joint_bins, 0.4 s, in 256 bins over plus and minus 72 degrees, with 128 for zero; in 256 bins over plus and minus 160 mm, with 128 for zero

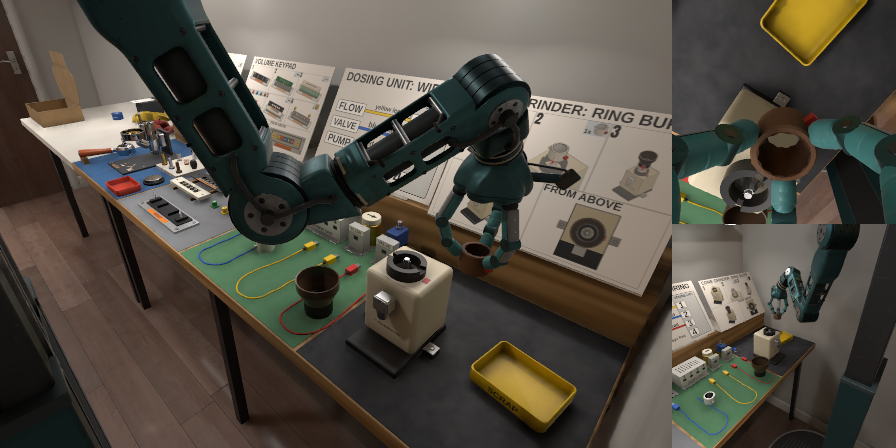R joints 39 17 106 28 -93 144, 439 -228 1037, 0 1 -100, -99 -11 0, 40, tips 0 -28 152, 24 14 152, -25 14 151. Torso joints 835. Base. Camera -36 -449 1355, 58 65 -49, 75 -67 -1

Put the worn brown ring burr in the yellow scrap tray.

134 134 97 121 156 130 43 128 128 128 128 128 128 128 128 128 128 128 128 128
